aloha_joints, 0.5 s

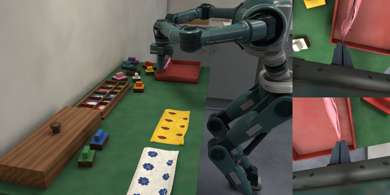R joints 88 34 -93 94 -91 86 -30, 484 -136 71, 0 0 -100, 100 1 0, 2. L joints 82 30 -84 92 84 -92 -28, 487 116 72, -1 0 -100, -100 -1 1, 2. Torso joints 312. Base. Camera 223 1449 490, 23 -89 -40, -97 -25 0
[1.436, 0.531, -1.470, 1.603, 1.462, -1.608, -0.497, 0.02, 1.543, 0.593, -1.618, 1.642, -1.597, 1.508, -0.532, 0.02, 0.312, 0.000, 0.000, 0.000]

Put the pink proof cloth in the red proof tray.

[1.436, 0.533, -1.470, 1.604, 1.462, -1.607, -0.497, 0.00, 1.544, 0.592, -1.618, 1.643, -1.597, 1.509, -0.530, 0.00, 0.312, 0.005, -0.028, 0.000]
